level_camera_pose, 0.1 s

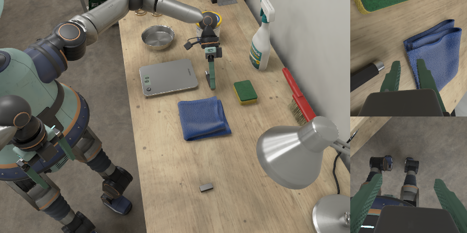R -333 652 348, 0 100 0, -56 0 -83, 80. L 89 834 781, 5 76 -65, -6 -64 -76, 24. Camera 889, -5 79 61, 100 6 0
R417663337500600500444500417080 L522708445505576435494436424024

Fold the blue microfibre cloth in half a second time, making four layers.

L522710444506572431505431428024
